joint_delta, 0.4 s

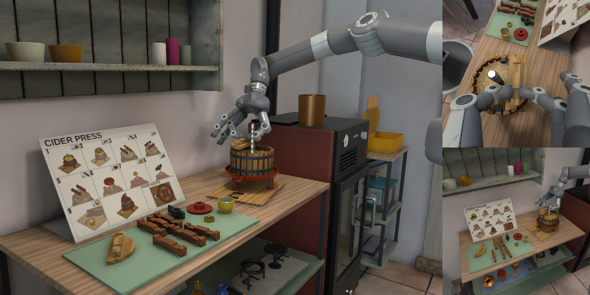R joints 30 73 46 48 -42 98 -53, 741 -11 163, -16 55 -82, 95 32 2, 8, tips 0 -18 159, 30 95 176, 0 14 161, -30 95 176. Torso joints 704. Camera -27 891 381, 68 -70 -20, -72 -70 0

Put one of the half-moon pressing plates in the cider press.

R504500497503499503497492t500508495i500497502m500488493r500497502
